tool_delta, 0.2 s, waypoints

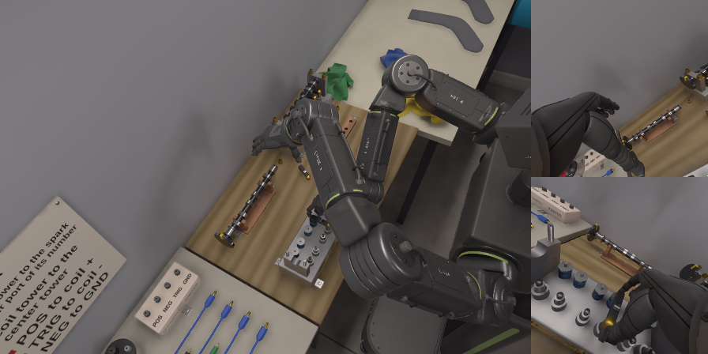R 59 1006 506, -9 98 -18, -84 2 54, 43, tips 13 1 105, 12 75 105, 6 38 52, -9 35 47, -18 34 43. L -41 734 553, 0 100 0, 89 0 -46, 81, tips 13 10 103, 18 -89 104, 3 -90 105, -11 -90 102, -24 -88 86. Base. Camera 1108, -8 83 55, 99 10 0

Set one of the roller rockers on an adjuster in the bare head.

R501500495500500500504t500495500i500505500m500500502r500500501l500500500 L500500500
